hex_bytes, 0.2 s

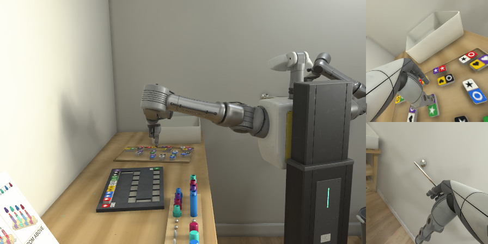R 733 288 2096, 0 100 0, -30 0 95, 104, tips 9 -10 133, 25 112 135, 7 113 135, -11 113 131. L -151 488 1815, 0 100 -1, 7 -1 -100, 19, tips 15 -26 134, 17 -75 136, 7 -47 80, -11 -44 71. Base. Camera 1349, 0 20 98, 100 2 0

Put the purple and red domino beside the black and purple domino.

7FD8048038008008000008008008008008008008008008008008008008E562182580E805A53CF9800800800800800800800800800800800800800800800
